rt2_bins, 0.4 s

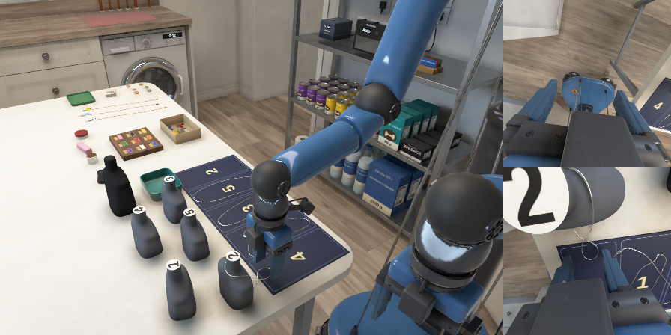R 523 -221 33, -1 0 -100, -8 -100 0, 48. L 550 97 180, 0 0 -100, 0 -100 0, 94. Base. Camera 921 184 651, -55 -64 -54, -76 65 1

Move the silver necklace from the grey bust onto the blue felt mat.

0 128 128 127 128 128 128 125 128 128 128 128 128 128 0 128 128 128
